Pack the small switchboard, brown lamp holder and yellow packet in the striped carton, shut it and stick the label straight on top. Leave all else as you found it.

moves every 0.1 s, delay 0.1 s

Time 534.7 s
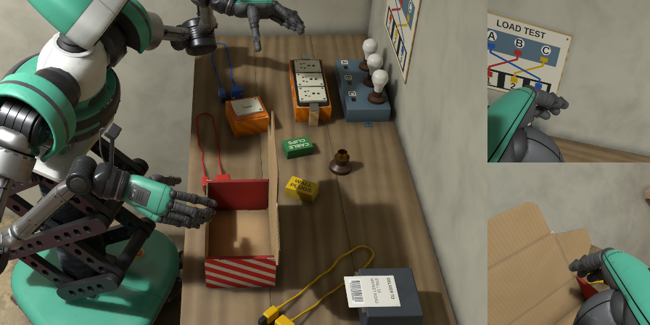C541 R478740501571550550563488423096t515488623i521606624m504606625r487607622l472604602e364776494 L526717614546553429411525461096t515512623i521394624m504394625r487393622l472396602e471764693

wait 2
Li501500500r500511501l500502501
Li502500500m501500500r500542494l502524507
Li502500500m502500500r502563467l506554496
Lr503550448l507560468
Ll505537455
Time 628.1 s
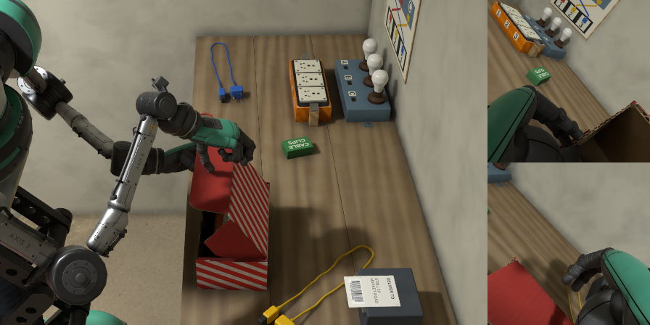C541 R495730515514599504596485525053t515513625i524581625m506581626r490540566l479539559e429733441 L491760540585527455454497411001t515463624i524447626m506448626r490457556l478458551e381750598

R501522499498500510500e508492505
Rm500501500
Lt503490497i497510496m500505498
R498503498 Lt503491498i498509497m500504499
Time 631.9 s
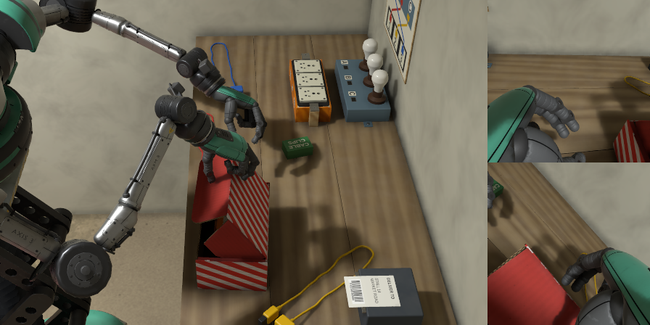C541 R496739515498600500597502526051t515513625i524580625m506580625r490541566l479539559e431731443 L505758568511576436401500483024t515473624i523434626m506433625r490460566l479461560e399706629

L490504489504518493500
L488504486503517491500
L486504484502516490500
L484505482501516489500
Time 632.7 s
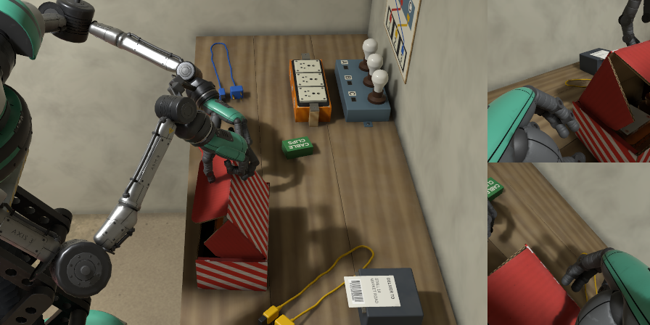C541 R496739515498600500597502526051t515514624i524580625m506580625r490541566l479539559e431731443 L494762557502578438409528532024t515473624i523434626m506433625r490460566l479461560e397713628

L483505481500515488500
L483505481501515488500
L484505482501515489500
Rt500504500 L490503489500509493500
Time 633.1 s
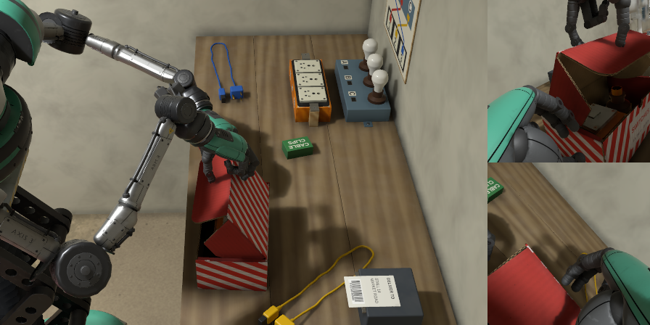C541 R496739515498600500597502526051t515514624i524580625m506580625r490541566l479539559e431731443 L488764550502578438423541549024t515473624i523434626m506433625r490460566l479461560e394720625

hold
hold
L499501498500501500500
hold
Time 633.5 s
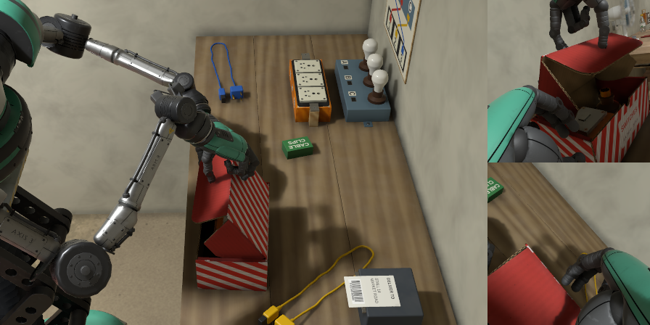C541 R496739515498600500597502526051t515514624i524580625m506580625r490541566l479539559e431731443 L485764547502578438430546555024t515473624i523434626m506433625r490460566l479461560e393722624

Rt500504501
hold
hold
L499501499
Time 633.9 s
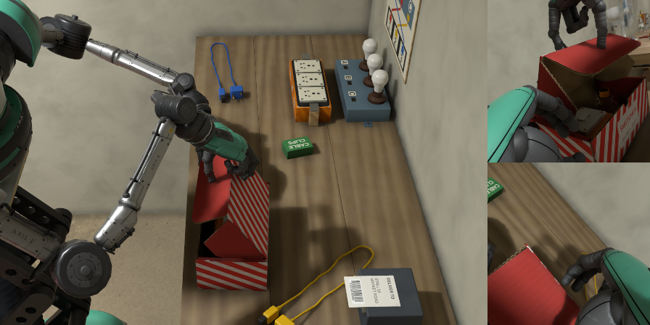C541 R496739515498600500597502526051t515514625i524580625m506580625r490541566l479539559e431731443 L485764547502578438430546555024t515473624i523434626m506433625r490460566l479461560e394723623

L500502499
hold
Rt499503499
L499500499
hold
L500503497
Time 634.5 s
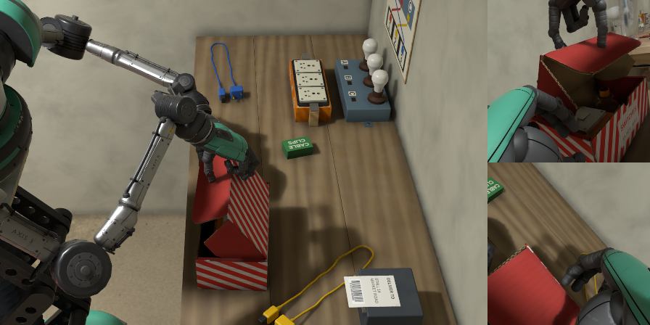C541 R496739515498600500597502526051t515514625i524580625m506580625r490541566l479539559e431731443 L486765547502578438430546555024t515473624i523434626m506433625r490460566l479461560e394723623

L503509494501502500500
L503511493e510507492
Rt500503500 L502509496e507505494
R499504497501501496500i500499500m500499500 L500508498500500500500m500499501e503505496
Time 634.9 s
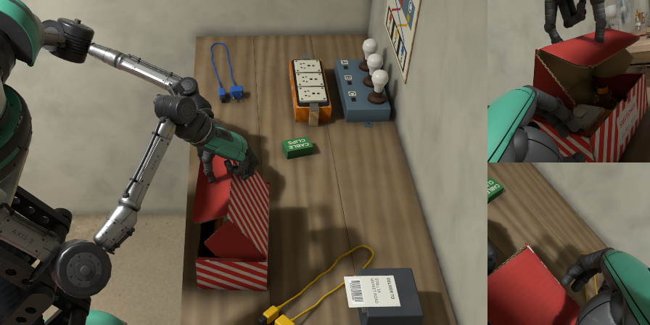C541 R496739515498600500597502526051t515514624i524580625m506580625r490541566l479539559e431731443 L487767546501578438431545557024t515473624i523434626m506434624r490460566l479461560e396725622

R496508496503502489500t501508499i499496499m500496499r500500499l500500499 L499509498
R494512495504502484500t501517497i499492499m500492498r500500497l500500498 L498510498
R494512494505502482500t502525495i499488499m500489498l501500497 Lm500498501
R494513495505501482500t502516497i500493499m500494499r499500497
